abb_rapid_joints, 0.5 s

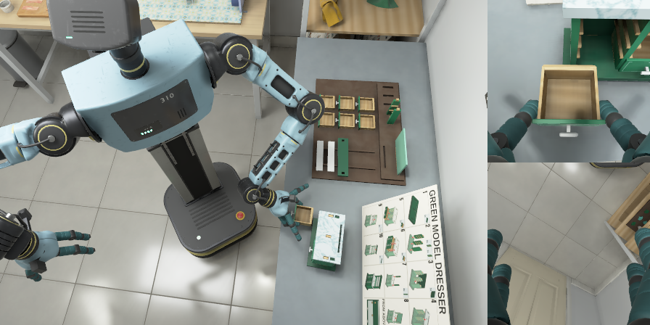R joints 46 102 -26 131 -70 99 125, 315 -355 438, 0 0 -100, 0 100 0, 112, tips 19 -66 131, 19 66 131, -19 66 131, -19 -66 131. L joints 35 40 -89 100 -2 -97 -142, 416 271 81, 48 60 -64, 78 -63 0, 112, tips 19 92 115, 19 -92 115, -19 -35 132, -19 35 133. Torso joints 862. Base. Camera 674 15 1261, -40 13 -91, 46 88 -7
T_ROB_R: MoveAbsJ [45.6,102.5,-26.1,131.3,-69.9,99.1,125.5], vmax, fine, tool0;
T_ROB_R: g_MoveTo 111.7;
T_ROB_R: Set_thumb [18.6,-65.9,131.2];
T_ROB_R: Set_index [18.6,65.7,131.2];
T_ROB_R: Set_middle [-18.6,65.7,131.2];
T_ROB_R: Set_ring [-18.6,-65.7,131.2];
T_ROB_L: MoveAbsJ [35.2,39.6,-89.2,99.6,-1.5,-96.7,-141.8], vmax, fine, tool0;
T_ROB_L: g_MoveTo 111.7;
T_ROB_L: Set_thumb [18.8,91.8,115.4];
T_ROB_L: Set_index [18.6,-91.9,115.3];
T_ROB_L: Set_middle [-18.6,-34.8,132.5];
T_ROB_L: Set_ring [-18.6,35.4,132.6];
Set_torso [862.4];
Set_base [0.0,0.0,0.0];

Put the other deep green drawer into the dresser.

T_ROB_R: MoveAbsJ [45.7,102.7,-26.2,131.4,-69.8,98.9,125.4], vmax, fine, tool0;
T_ROB_L: MoveAbsJ [37.0,32.3,-88.2,87.7,-0.3,-91.4,-143.8], vmax, fine, tool0;
T_ROB_L: Set_thumb [18.8,91.3,115.9];
T_ROB_L: Set_index [18.6,-91.9,114.9];
T_ROB_L: Set_middle [-18.6,-19.0,130.2];
T_ROB_L: Set_ring [-18.6,18.9,130.3];
Set_base [0.1,-0.1,0.0];
